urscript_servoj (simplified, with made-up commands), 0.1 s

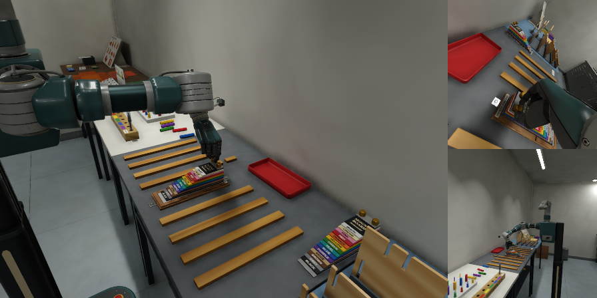R joints 89 13 -110 80 -101 105 -21, 545 -58 98, 0 -1 -100, -2 -100 1, 8, tips 15 31 125, 15 63 125, 7 45 74, -10 40 66, -21 39 60. Torso joints 767. Base. Camera 119 -808 598, 47 74 -47, 85 -53 0
servoj([1.5493, 0.2192, -1.9201, 1.4035, -1.7646, 1.8321, -0.3634])
rq_move(235)
set_thumb([0.015, 0.031, 0.125])
set_index([0.015, 0.063, 0.125])
set_middle([0.007, 0.045, 0.074])
set_ring([-0.010, 0.040, 0.066])
set_little([-0.021, 0.039, 0.060])
set_torso([0.767])
set_base([0.000, 0.000, 0.0000])

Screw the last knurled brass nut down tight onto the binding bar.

rq_move(226)
set_thumb([0.010, 0.030, 0.125])
set_index([0.021, 0.065, 0.125])
set_base([0.000, 0.000, -0.0001])
